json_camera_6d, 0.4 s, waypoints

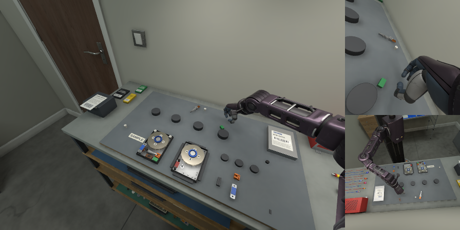R 265 21 673, 0 74 67, -19 -66 73, 7, tips 15 26 91, 15 53 92, 5 37 62, -8 34 55, -18 33 50. Base. Camera 1368, 0 -73 -68
{"arm": {"position": [0.265, 0.021, 0.673], "rotation": [-0.981, 0.128, -0.143, -0.192, -0.658, 0.728], "gripper": 0.007, "thumb": [0.015, 0.026, 0.091], "index": [0.015, 0.053, 0.092], "middle": [0.005, 0.037, 0.062], "ring": [-0.008, 0.034, 0.055], "little": [-0.018, 0.033, 0.050]}, "base": [0.000, 0.000, 0.000]}

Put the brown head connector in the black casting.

{"arm": {"position": [0.327, -0.007, 0.722], "rotation": [-0.995, -0.062, 0.075, 0.097, -0.675, 0.732], "gripper": 0.007, "thumb": [0.015, 0.025, 0.091], "index": [0.015, 0.053, 0.092], "middle": [0.005, 0.037, 0.062], "ring": [-0.008, 0.034, 0.055], "little": [-0.018, 0.033, 0.050]}, "base": [0.000, 0.000, 0.000]}
